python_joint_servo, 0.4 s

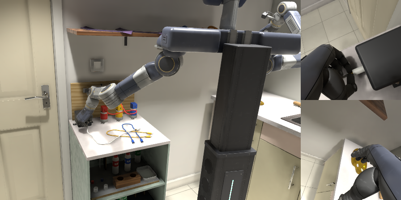R joints 92 101 -42 90 100 -100 7, 370 -439 539, 0 0 -100, 100 0 0, 96, tips 15 -12 123, 21 106 124, 4 106 125, -13 107 122, -28 104 102. L joints 60 55 -76 44 36 -61 105, 531 554 26, 38 -24 -89, 25 -91 35, 0, tips 17 -38 105, 19 -53 107, 7 -45 64, -10 -42 57, -22 -41 51. Torso joints 709. Base. Camera -856 520 640, 92 -24 -31, -23 -97 6
right.servo_j([1.611, 1.759, -0.735, 1.573, 1.749, -1.748, 0.116])
right.gripper.move(0.096)
right.move_thumb(0.015, -0.012, 0.123)
right.move_index(0.021, 0.106, 0.124)
right.move_middle(0.004, 0.106, 0.125)
right.move_ring(-0.013, 0.107, 0.122)
right.move_little(-0.028, 0.104, 0.102)
left.servo_j([1.055, 0.968, -1.327, 0.771, 0.633, -1.070, 1.841])
left.gripper.move(0.000)
left.move_thumb(0.017, -0.038, 0.105)
left.move_index(0.019, -0.053, 0.107)
left.move_middle(0.007, -0.045, 0.064)
left.move_ring(-0.010, -0.042, 0.057)
left.move_little(-0.022, -0.041, 0.051)
torso.move(0.709)
base.move(0.000, 0.000, 0.000)

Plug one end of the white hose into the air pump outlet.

right.servo_j([1.612, 1.759, -0.734, 1.574, 1.750, -1.748, 0.116])
left.servo_j([1.080, 0.960, -1.330, 0.808, 0.622, -1.072, 1.838])
left.gripper.move(0.011)
left.move_thumb(0.018, -0.029, 0.108)
left.move_index(0.017, -0.066, 0.108)
left.move_middle(0.006, -0.044, 0.071)
left.move_ring(-0.010, -0.039, 0.064)
left.move_little(-0.021, -0.039, 0.059)
base.move(0.000, 0.000, -0.002)
